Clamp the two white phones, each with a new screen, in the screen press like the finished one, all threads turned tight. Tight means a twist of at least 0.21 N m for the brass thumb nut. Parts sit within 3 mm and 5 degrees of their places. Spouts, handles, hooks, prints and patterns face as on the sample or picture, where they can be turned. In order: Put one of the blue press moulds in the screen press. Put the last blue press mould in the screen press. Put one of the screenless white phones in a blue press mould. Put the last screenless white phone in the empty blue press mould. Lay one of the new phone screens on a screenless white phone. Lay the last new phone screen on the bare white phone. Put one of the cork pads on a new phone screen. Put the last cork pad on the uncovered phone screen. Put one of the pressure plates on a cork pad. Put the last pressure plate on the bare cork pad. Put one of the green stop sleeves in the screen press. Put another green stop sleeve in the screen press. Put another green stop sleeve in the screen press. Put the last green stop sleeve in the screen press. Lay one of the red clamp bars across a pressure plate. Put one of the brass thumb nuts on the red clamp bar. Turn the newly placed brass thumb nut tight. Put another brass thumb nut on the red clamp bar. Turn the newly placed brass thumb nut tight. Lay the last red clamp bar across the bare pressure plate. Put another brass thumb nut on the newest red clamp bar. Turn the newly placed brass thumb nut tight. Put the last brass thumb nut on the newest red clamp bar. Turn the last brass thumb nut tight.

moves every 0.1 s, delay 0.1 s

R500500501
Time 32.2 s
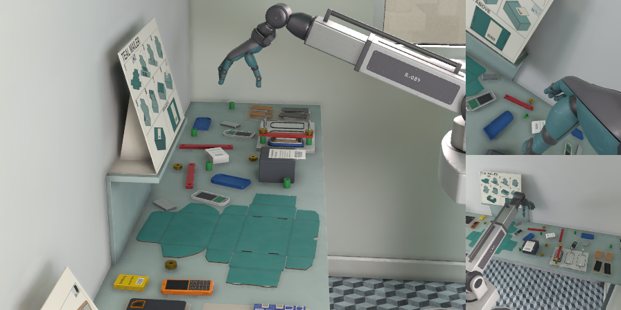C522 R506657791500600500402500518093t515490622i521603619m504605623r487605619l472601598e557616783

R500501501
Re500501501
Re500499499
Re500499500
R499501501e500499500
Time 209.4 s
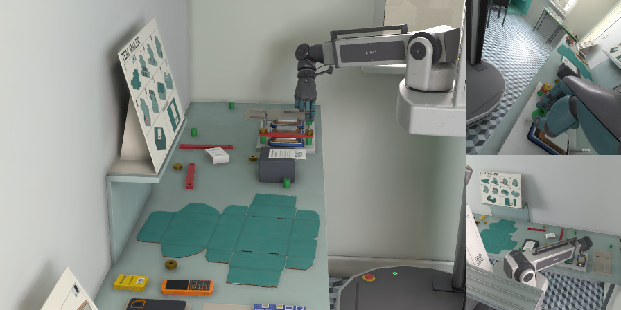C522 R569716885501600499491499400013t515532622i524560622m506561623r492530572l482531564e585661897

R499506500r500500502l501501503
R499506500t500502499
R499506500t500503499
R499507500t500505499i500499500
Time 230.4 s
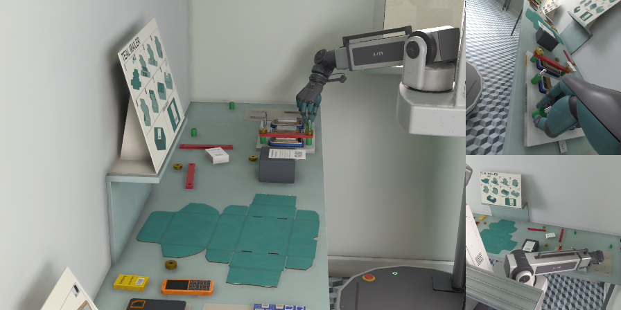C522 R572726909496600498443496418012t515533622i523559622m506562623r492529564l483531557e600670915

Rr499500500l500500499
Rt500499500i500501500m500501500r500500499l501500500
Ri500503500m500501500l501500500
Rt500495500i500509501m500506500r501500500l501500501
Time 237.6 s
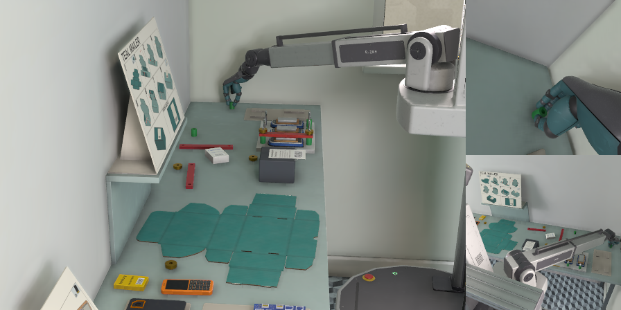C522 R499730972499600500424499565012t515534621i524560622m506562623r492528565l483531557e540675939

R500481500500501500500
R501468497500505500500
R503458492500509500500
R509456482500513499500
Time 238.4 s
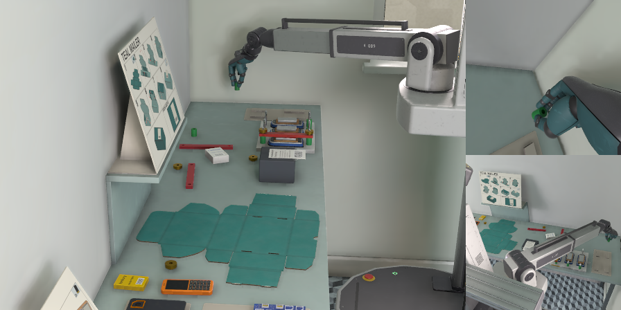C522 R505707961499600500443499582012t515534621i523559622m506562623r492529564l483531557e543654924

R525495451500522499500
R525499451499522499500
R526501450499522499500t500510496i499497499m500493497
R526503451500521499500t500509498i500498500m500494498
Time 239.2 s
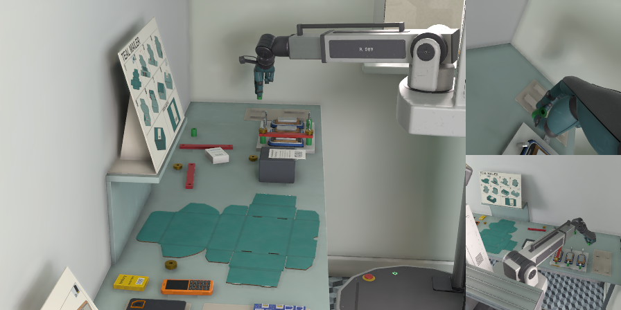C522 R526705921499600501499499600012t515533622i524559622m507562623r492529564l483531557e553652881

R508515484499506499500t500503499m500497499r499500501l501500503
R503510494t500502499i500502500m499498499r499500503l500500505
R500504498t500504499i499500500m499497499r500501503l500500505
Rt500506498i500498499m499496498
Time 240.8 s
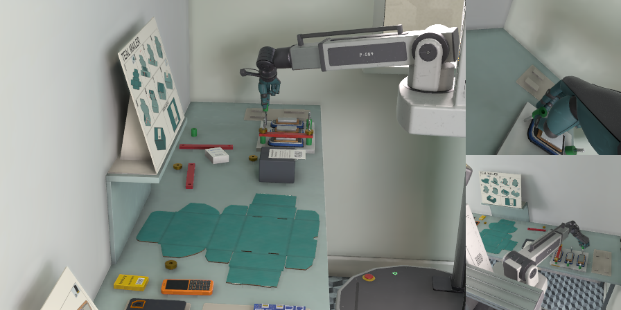C522 R530713912502600502509498600012t516533621i524559622m507561622r492529564l483531557e553659873

R499498501
Rr499500498
Rm499493497
R500500500
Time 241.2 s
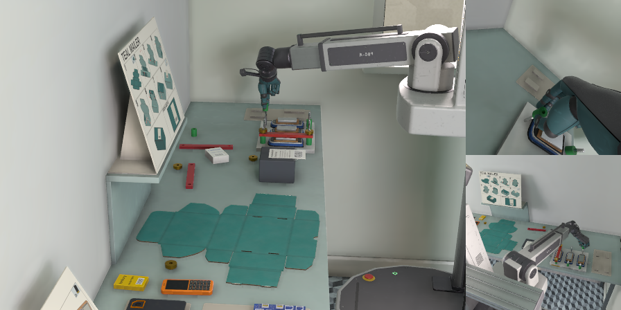C522 R530713912502600502509498600012t516534621i523559622m507562623r492529564l483531557e553659873

hold
Rt500508498i500497500m500494498
R499497501500500499500
R499495501500500498500
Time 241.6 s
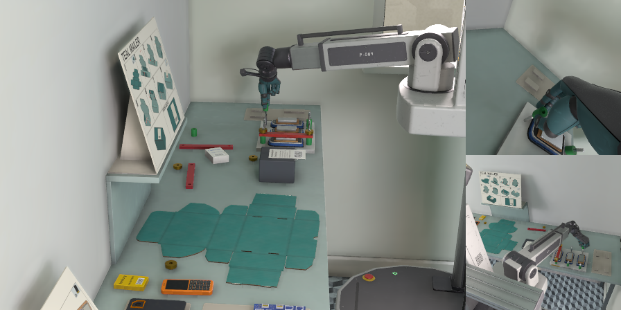C522 R530713912502600502509498600012t516534621i523559622m506562622r492529564l483531556e553659873

R499497500499500498500i499497499
Rt499506498i499499500m500495498r500500499
R500503500500500499500t499504499m500497499l501500502
R500505500t499507498i500498500m500495498r499500500
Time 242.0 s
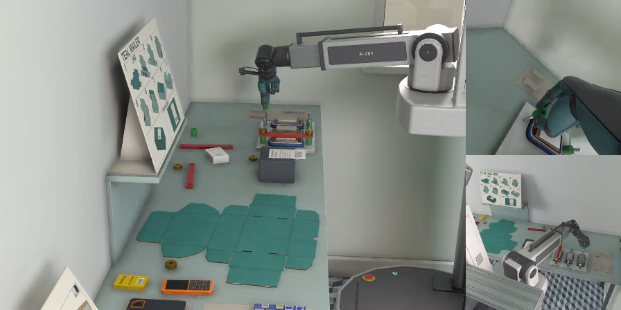C522 R530711912504600501509499600012t515533622i523559622m506562623r492529564l483531556e552658873

R499506500t500508497i500497499
R499506500i500496499m500493498l500500501
R500507500t500507498i499498499m500494498r500500499
R499500501t500510497i499497499m500494498l501500501
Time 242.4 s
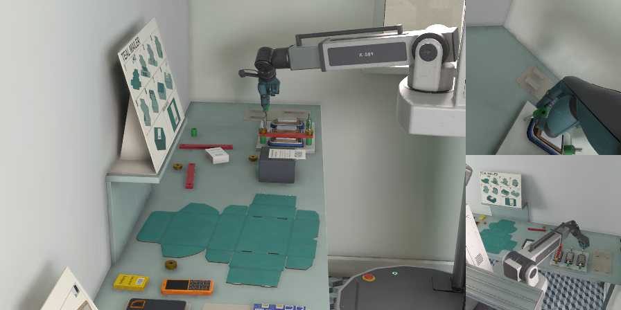C522 R530713912505600501509498600012t515533622i524559622m506561623r492529565l483531557e551659873

R499497501t501514496i499496499m500492497
Rl501500500
Rt501513496r500500498
hold
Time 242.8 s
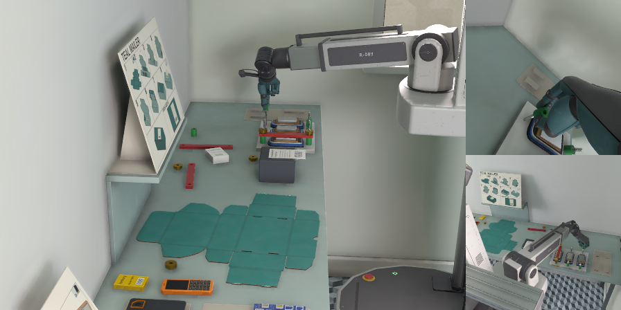C522 R530713912505600501509498600011t515534622i523559622m507562623r492529565l483531558e551659873

hold
Rt500508497i500498499m499493497l501500500
Rt500507498i500498500m499494498
R500500502t500506498r499500499l501500501
R499500501t500509497m499493497
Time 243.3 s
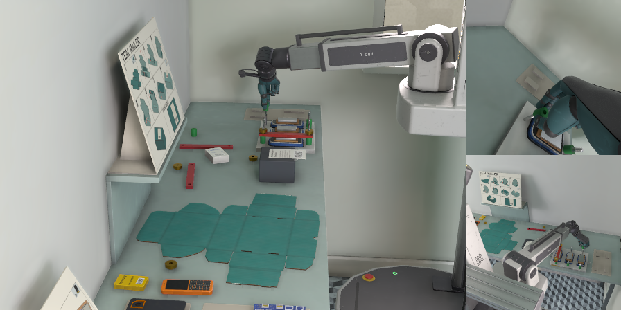C522 R530713912505600501509498600012t515534622i524559622m507562623r492529564l483531557e551659873

Ri499497499
R498501499t500506498i499498500m500495498
R499501499t500504499i500499500r500501501l501500503
R500501499t500505499i500499500r500501502l501500504
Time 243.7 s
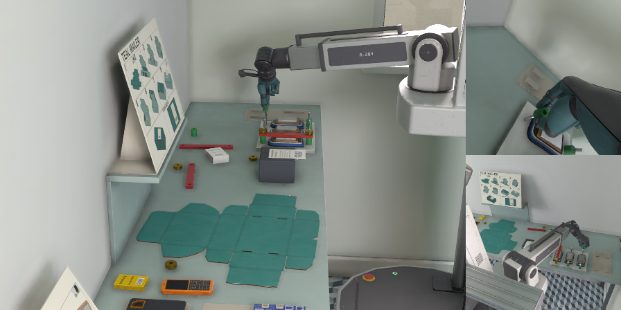C522 R530713912505600501509498600012t515533622i523559622m506562623r492529564l483531557e551659873

Rt500507498
R501501500t500506499m500496499
Rt500505499r499500501l501501503
R500501501r499500502
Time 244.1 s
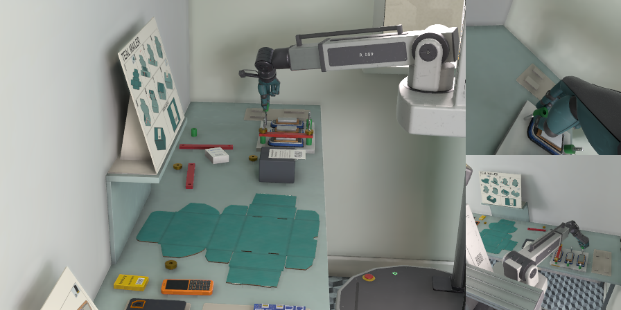C522 R531713912505600501509498600012t515533623i523559622m507562623r492530567l483530560e552659873

R499501501t500504498i500501500m500497498l501501504
R499503501t500503499m500497499r500500502
R499505501r500500502l500500504
R499506501t499502499m499498499r500500503l500500504
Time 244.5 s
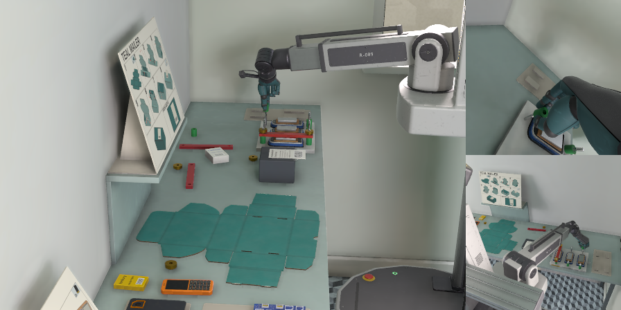C522 R530714912505600501509498600013t515532622i524560622m507562623r492530571l483531563e551660873

R499507501l500501504
R499507500r500501502
R500507500t500505499
R500507500t501506499i500499500m500497500r500500499l501500500
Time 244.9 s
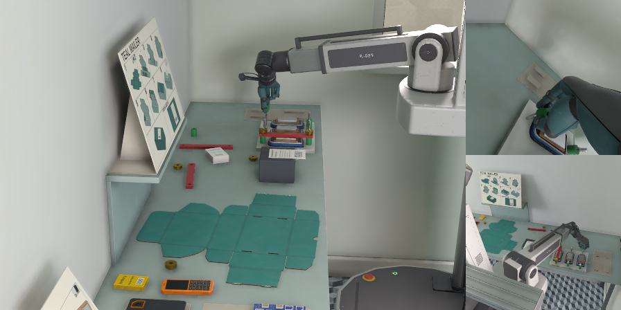C522 R530717912505600501509498600013t515533622i524560622m506562623r492531575l482532567e551662873

R499507500t501508498i500497499m500495499r500499496l501500498
R499507500m500494498l501499496
R499506501t500503499i500499500m500497499r500499496
R500506501t499496501i500504501m500502500r499501503l500500505
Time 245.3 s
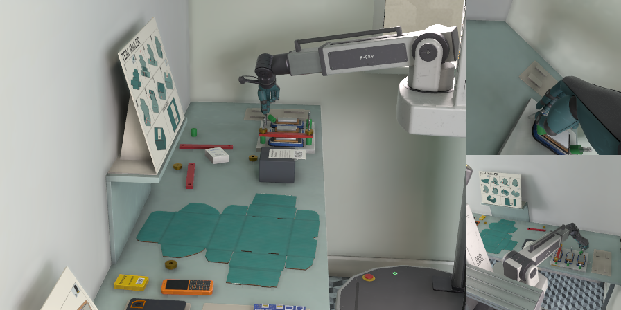C522 R530719912505600501509498600003t516539620i523557621m506559622r492530572l483531564e551664873

R499506500m501503501r499502505l500500505
R499504500
Rt500498501r500501503l500501502
Rl500501502
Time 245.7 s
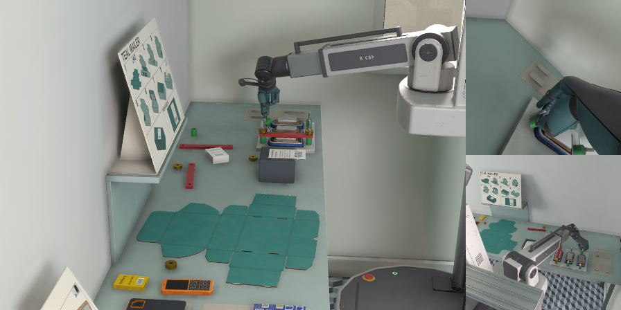C522 R530721912505600501509498600011t515535622i523561623m507561623r491532577l482531568e551666873

Rt500497500i500502500m500502500
Rt500494500i500506500m499506500l500501502
Rt500490500i500509500m499509500
Rt500491500i500509500m500509500
hold
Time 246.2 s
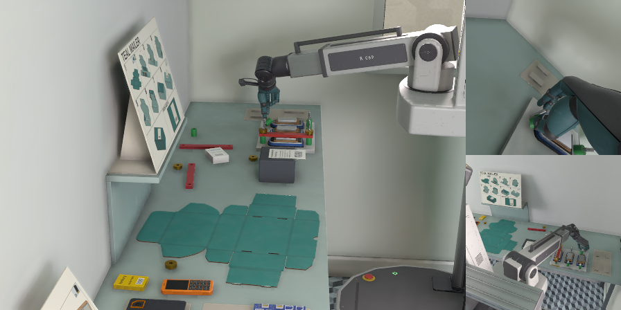C522 R530721912505600501509498600025t515528622i523568623m506568623r491532578l482532570e551666873

Rt500497500
hold
hold
R499498500
R500494500500500501500
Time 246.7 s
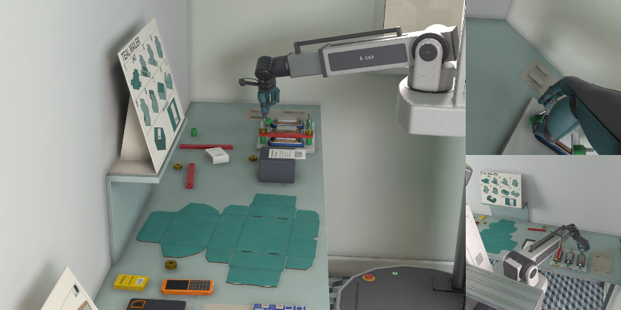C522 R530721912505600501509498600034t515523622i524572623m507572623r491532578l482532570e551666873

R500490500499500502500
R500488501499500502500
R500488501499500502500
R500488501500500502500
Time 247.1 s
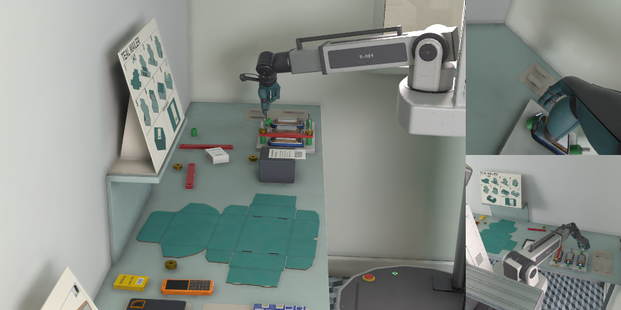C522 R530716912502600500509500600034t515523622i524572623m507572623r491532578l482532570e553662874

R500491500500500502500
R499496500
hold
R499500501
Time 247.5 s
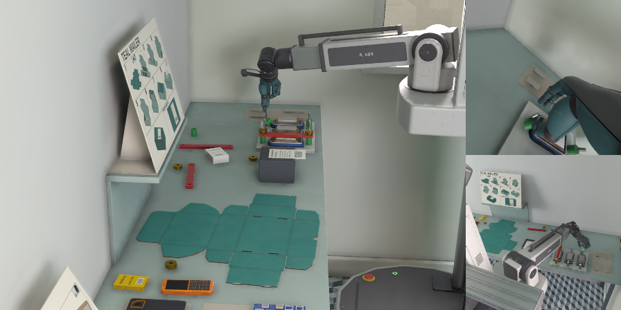C522 R530714912500600500509500600034t515523622i523572623m507572623r491532578l482532570e554659873

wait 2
R504503504
R508505508
R511507511
R512508512
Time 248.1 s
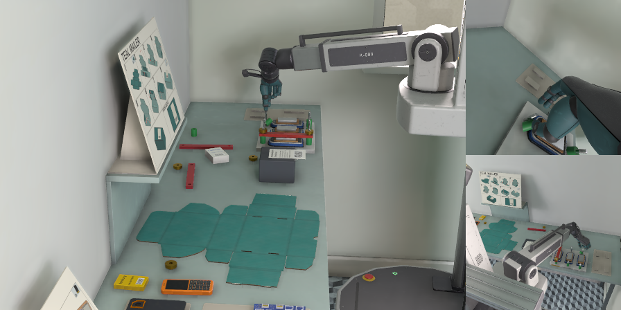C522 R533715914500600500509500600034t515523622i524572623m507572623r491532578l482532570e556661876

R512510512
R511511510
R506514506
R502515503
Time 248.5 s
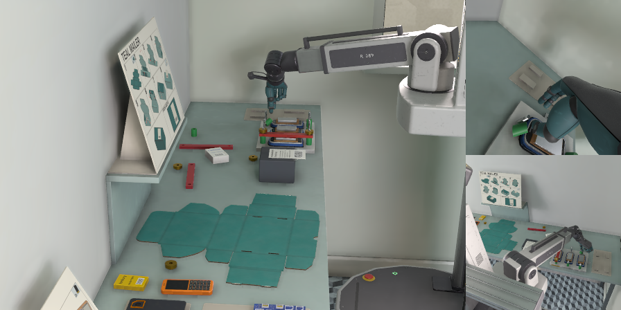C522 R537719918500600500509500600034t515523622i524572623m507572623r491532578l482532570e560663878

R500513501
R499508500
R498504499
R496501498
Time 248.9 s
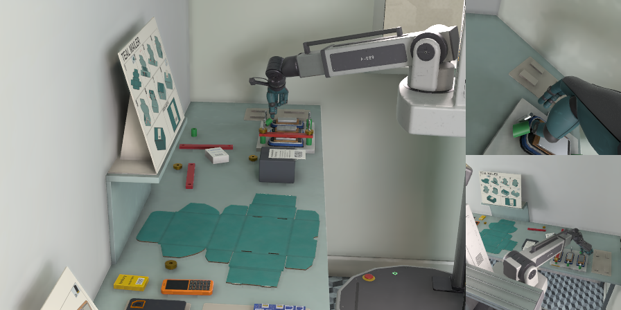C522 R538724919500600500509500600034t515523622i523572623m507572623r491532578l482532570e560668879

R495500497
R495499497
R495499497
R495500498
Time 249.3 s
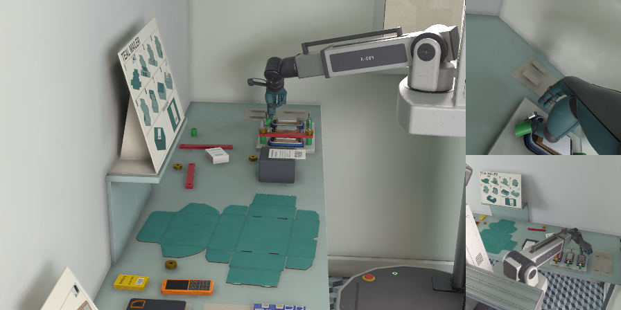C522 R536724917500600500509500600034t515523622i523572623m507572623r491532578l482532570e559668878

R495500498
R495500497
R495500497
R495500497
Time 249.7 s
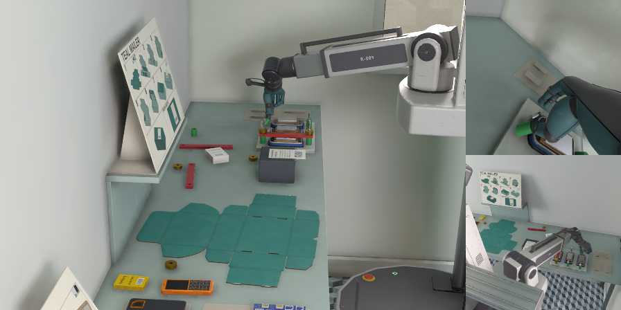C522 R534723916500600500509500600034t515523622i523572623m507572623r491532578l482532570e557668877

hold
R499499500
R501493501t501498500
R502485502t501499500
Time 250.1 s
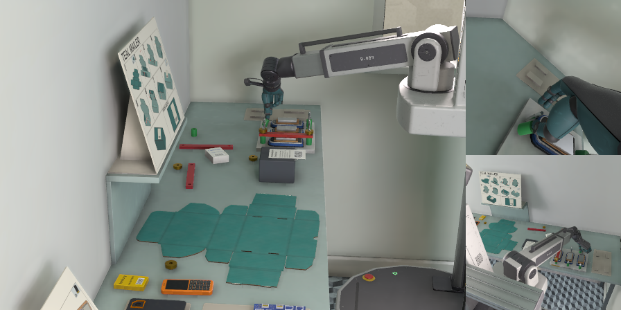C522 R533723916500600500509500600033t515524622i523572623m507572623r491532578l482532570e556666877

R504478504
R506477505
R509482507
R511489509500499500500
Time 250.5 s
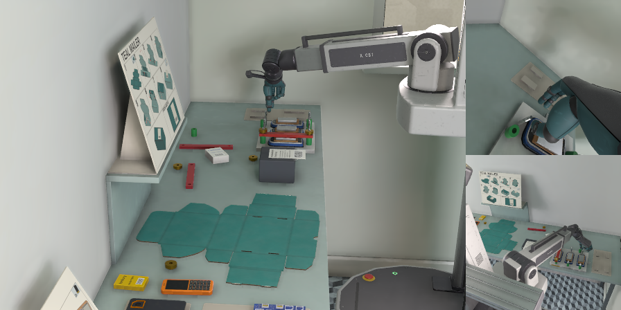C522 R535715917500600500509500600034t515523622i523572623m507572623r491532578l482532570e558661877

R508495507
R503499503500500500500
hold
hold
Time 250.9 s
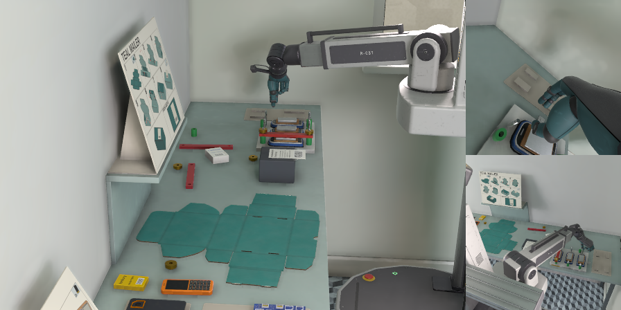C522 R539712919500600500508500600034t515523622i523572623m507572623r491532578l482532570e561658879

R498496499500495499500
R496492497500490498500
R493491492500483497500
R489493488500477496500
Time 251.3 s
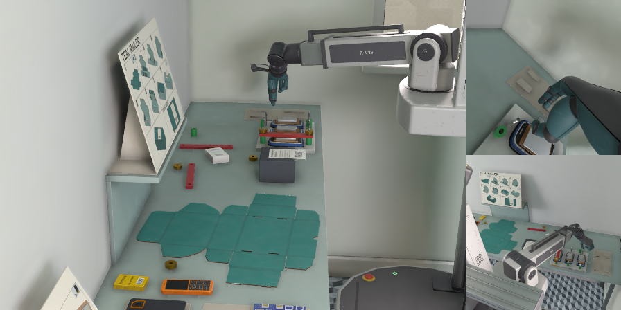C522 R538710918502600500499500600034t515523622i523572623m507572623r491532578l482532570e562657879

R488496486501472495500
R487498486501470495500
R488501486502469495500
R488503486503469495500
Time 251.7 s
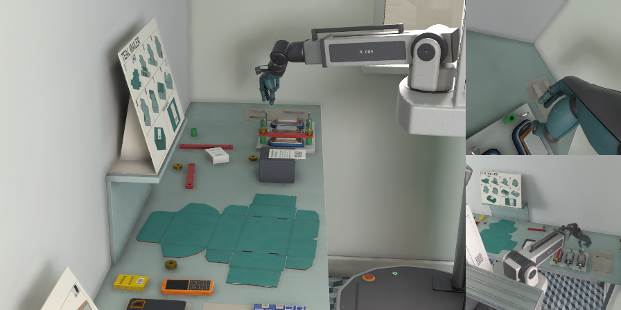C522 R532708912509599505455500589034t515523622i523572623m507572623r491532578l482532570e565655875

R489506486503469495500
R490509487503469496500
R492513490503471497500
R494515493503474498500
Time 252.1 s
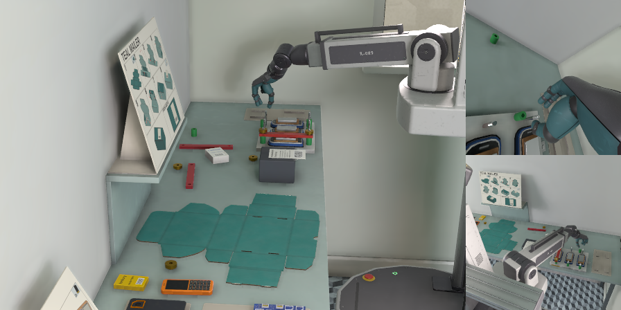C522 R529711907512598514424500565034t515523622i523572623m507572623r491532578l482532570e567656873

R497515497503480498500
R499511499502487499500
R500507500501494500500
hold
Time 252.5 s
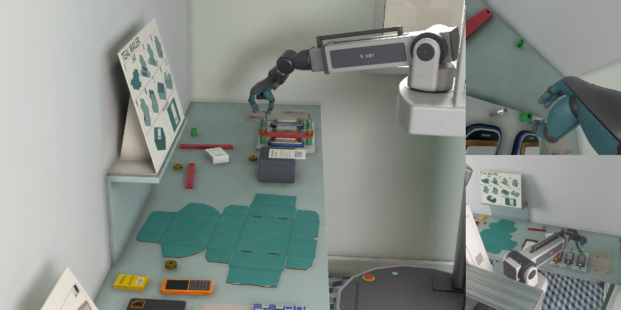C522 R528716906510597520410500544034t515523622i523572623m507572623r491532578l482532570e570661875

hold
R499500500499500500500
hold
hold
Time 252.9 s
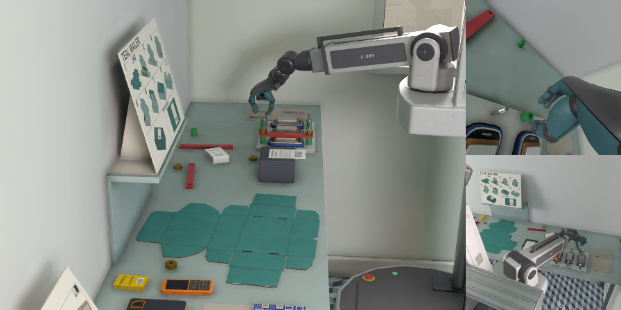C522 R528717906510597520410500543034t515523622i523572623m507572623r491532578l482532570e570662875

R500506500
R501513499
R501518499
R501520499
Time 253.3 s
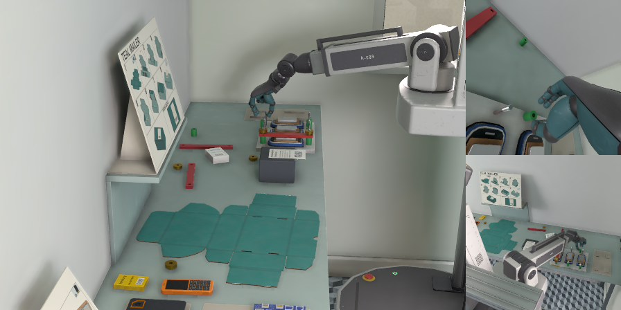C522 R528720905510597520410500543034t515523622i523572623m507572623r491532578l482532570e571664875

R500516500
R500511500
R499505501
hold
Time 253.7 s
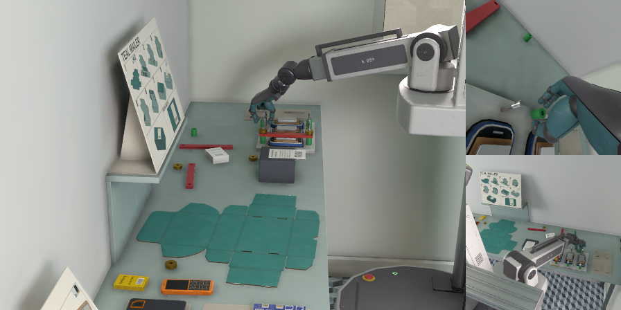C522 R528726905510597520410500543034t515523622i523572623m507572623r491532578l482532570e571669875

hold
Rt500503500i500497500m500496500
Rt500507500i500493500m500493500
Rt500510500i500490500m500490500
Rt500506500i500495500m500495500
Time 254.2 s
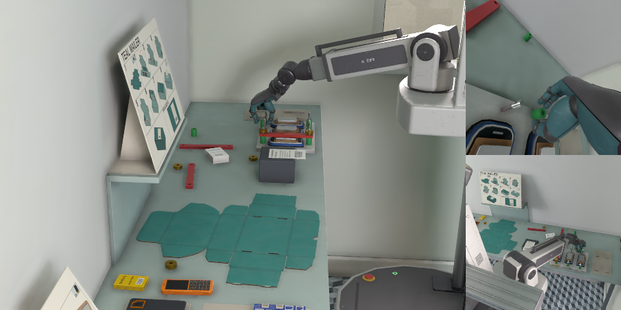C522 R528726905510597520410500543026t515527622i524568623m507568623r491532578l482532570e571669875

Rt500504500i500495500m500495500
Ri500499500m500499500
Rt500505498i500496499m499496498r500499499l501500500
Rt501511496i499494498m499494497r500499496l501499497
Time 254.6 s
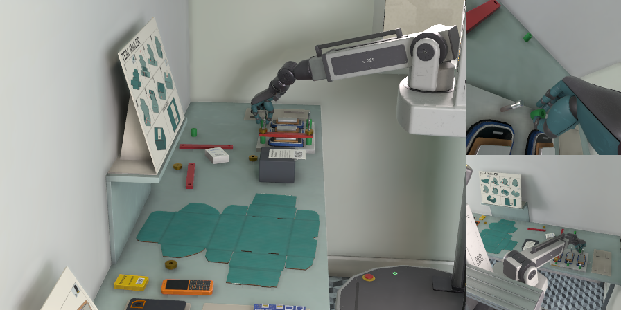C522 R528726905510597520410500543016t515531622i524562623m507563623r491532578l482532570e571669875

Rt501514495i499493498m499492497l502499496
Rm500492497r500499496
Rt500511496m500491497r500499496l502500496
Rt499505498i500499500m500493497r500499496l501499496
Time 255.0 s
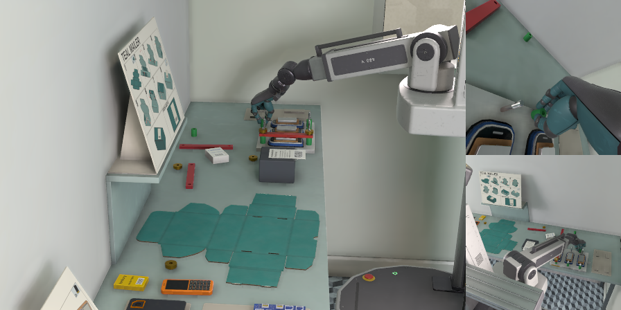C522 R528726905510597520410500543010t516535621i523558621m506562623r492531575l483531566e571669875

Rr500499496
Rr500499496l501499496
Rt499507498m500493498r500499496
R500497500
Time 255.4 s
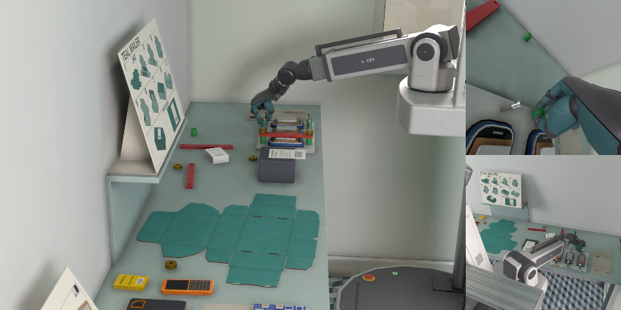C522 R528726905510597520410500543011t516534621i523557622m506562622r492529571l483530562e571669875

R499490500m500494498r500499496l500501498
R499479500
R499469500t499508498m500493497r500500496
R500467501500507500500r500500496l500501499
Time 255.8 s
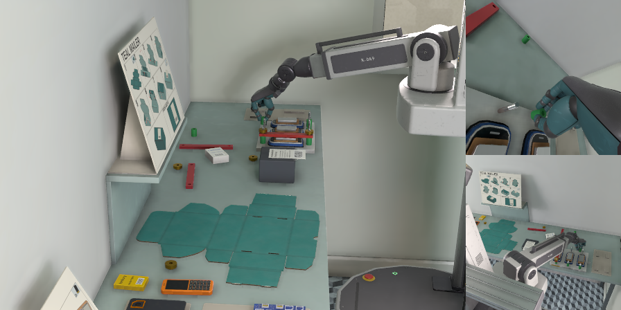C522 R528722905510597520410500543011t516534621i523557622m506562623r492528567l483530558e571666875

R499472502500519500500
R499481505500527500500t500509497i500498500m500492497r500500497
R500487509501530499500t500511496m499491497
R502493512501530499500t500512495i499497499m499490496
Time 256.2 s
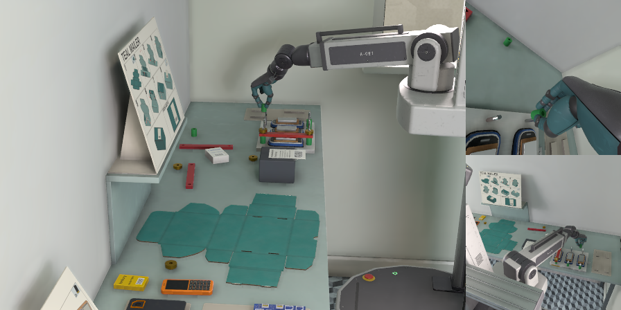C522 R529709906514598516425500566010t516534622i523557622m507562623r492528564l483531557e565655871

R502497514501527500500t500510496i499498499m499492497
R502502513500522500500t499506498i499500500m500494498l501500500
R501505509500516499500m500492497l501500501
R500505504500509499500t499508497i500498500m500491496
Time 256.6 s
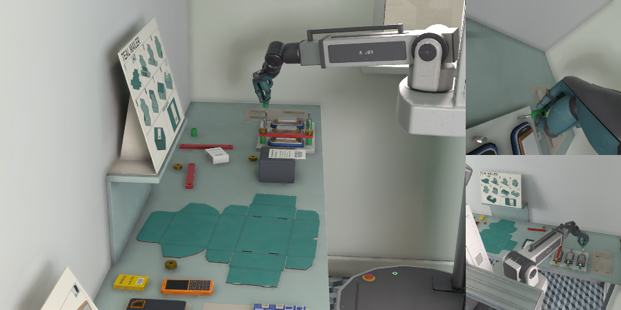C522 R530708911519598510453500588010t516534621i523557622m506562623r492528564l483531556e558655873

R500503501t499507498i500499500m500492497
R500502500500501500500t499504499i500501500m500495498
Rt499503499i500502500m500496498r499501500l501500502
Rt499502500i501503501m500497499r499501502l500500504
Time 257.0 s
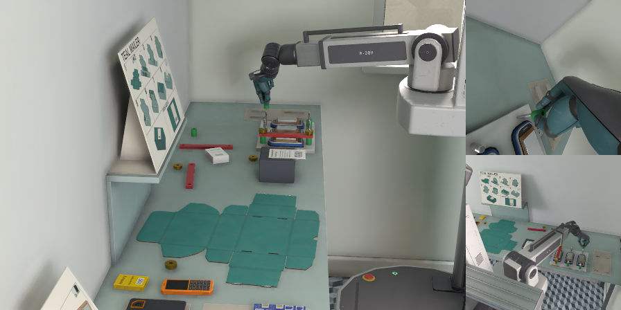C522 R530709912520597509458500591011t515534622i523557622m506562623r492528564l483531557e557656873

R499501501t499502499r499501503l500500505
R500503501501500502500t499502499i500501500r500501503l500500505
R500505501501500503500t499502499r500500503l501500505
R500506501t500503499r500500502l501500504
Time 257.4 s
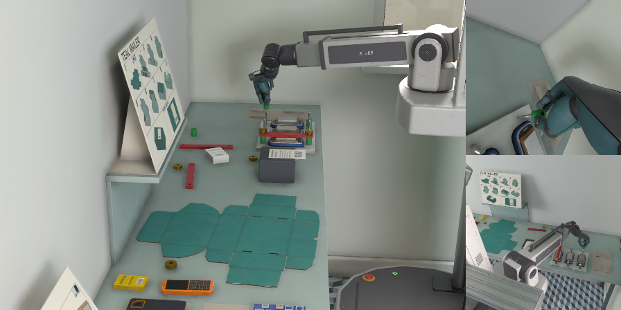C522 R530710912519598510458499591013t515532622i524560622m506562623r492530568l483531560e558657873

R499506501t500507498i500498500m500495498
R499506501t501511497i500496499m500493497r500500497l501500499
R499506500t501511496i499495499r500499496l501500497
R500507500t501511496m499491496
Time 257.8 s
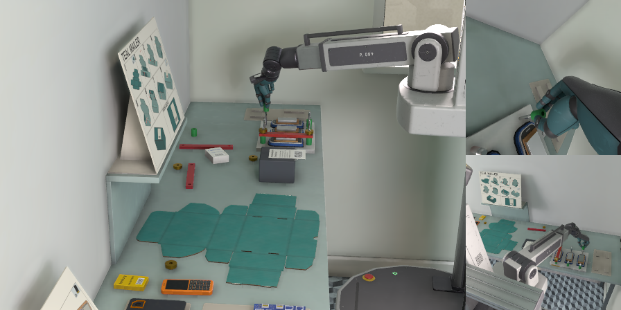C522 R530712912518598510458498591012t515533622i523558622m507562623r492530571l483531563e558659873

R500507500r500499496l501500497
R499506501t500507498i500499500m499493498r500500496l500500497
R499505501t499505499m500494498
R500506500t499504499i501501500m500495498l500500501
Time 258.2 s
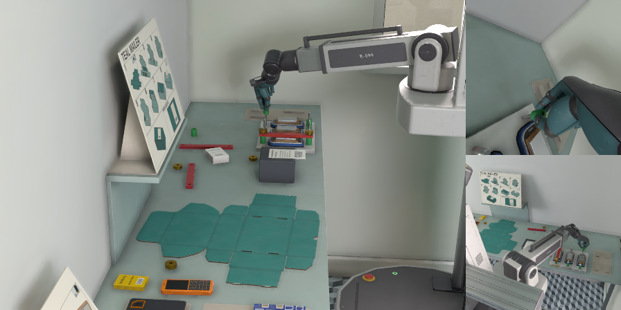C522 R530715912518598510458498591010t516534621i523557622m506562623r492529566l483531558e558662873

R500506500t499503499m500496498r500501500l501500503
R499506500i500502500r499501502l501500504
R499507501t499502499m500496499r499501503l501501505
R500507501m500497499r499500503l500501505
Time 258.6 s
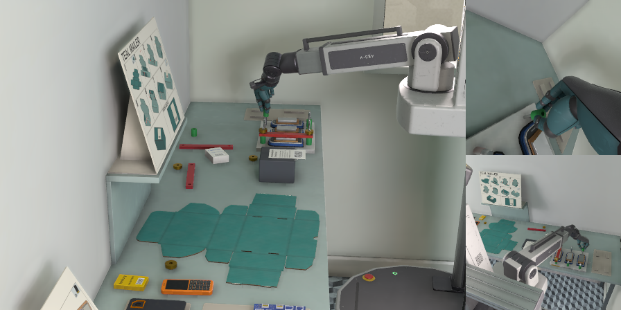C522 R530717912518598510458498591012t515533622i524558622m506561623r492529567l483530559e558663873

R500506500r500500503l500501505
R499505500t500505499i500499500m500496499
R499506500l501500502
R500506501t500506498i500498499m500495498r500500497l501500499
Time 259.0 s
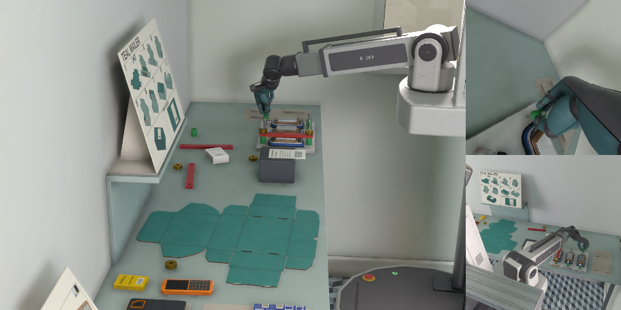C522 R530720912518598510458498591013t515533622i523559622m506562623r492530572l482531564e558665873

R500506500t500505499i500499500
R500506500t499504499
R500507500t500508498i500498500m499493498
R500507501t500511496i499496499m499492497r500500496l501500498
